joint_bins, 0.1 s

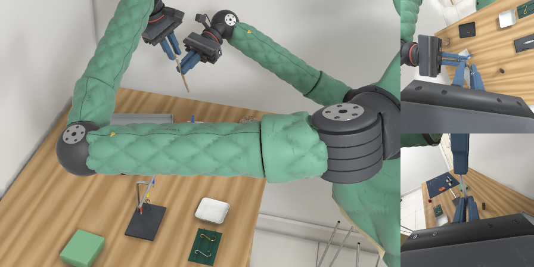R joints 40 14 -34 97 -87 76 -50, 753 119 1129, -18 93 -33, 98 20 1, 7. L joints 73 43 -62 103 100 -97 -117, 753 151 1193, -19 -33 -92, -10 94 -32, 14. Torso joints 808. Camera -389 1003 2053, 60 -50 -63, -63 -78 3

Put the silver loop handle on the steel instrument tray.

128 128 128 128 128 128 128 0 126 133 129 131 131 140 166 33 129
